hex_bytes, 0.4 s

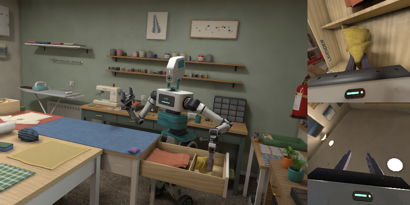R -203 224 1787, 1 -66 -75, 71 -52 47, 60. L 428 668 1375, -17 87 -47, 29 49 82, 16. Base. Camera 724, 1 17 98, 100 -8 0

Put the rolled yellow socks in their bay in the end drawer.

80080080080080080087180583187D800800800EA0800800800
